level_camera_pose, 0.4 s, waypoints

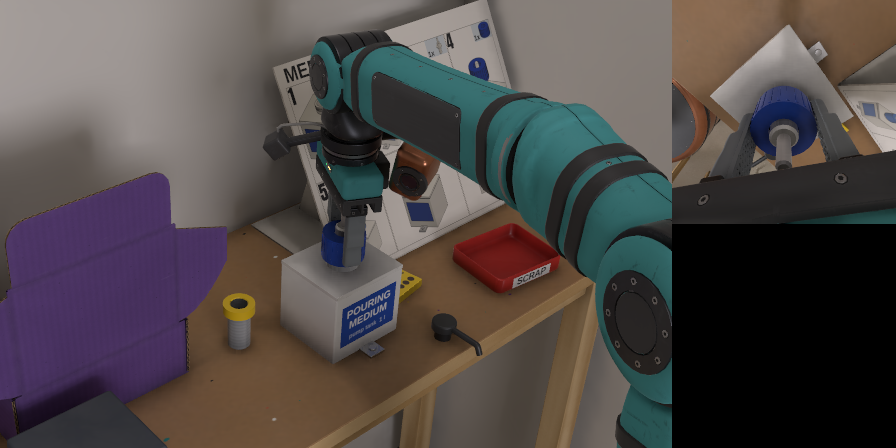R 45 709 1057, 0 100 0, -29 0 96, 51. Camera 1639, 3 54 84, 100 -5 0
R511677514500600500471500596051

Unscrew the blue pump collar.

R511677514500600499445500583040
